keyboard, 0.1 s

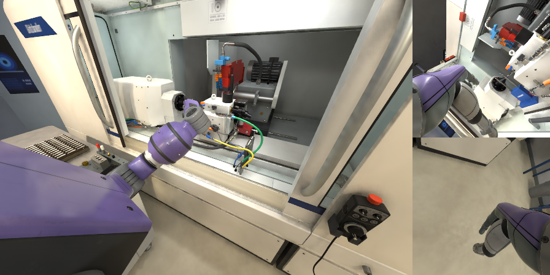R 329 816 -271, -32 88 -36, 90 39 16, 13, tips 14 27 125, 15 67 125, 6 43 74, -10 40 66. L -83 255 614, -38 68 63, -4 66 -75, 71, tips 15 12 123, 15 -105 124, 7 -43 75, -10 -40 66. Base. Head 37 31. Camera 1456, 0 52 85, 100 0 0

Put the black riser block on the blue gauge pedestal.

R> x1 L> a34 r8 s1 i3 q9 l7 x1
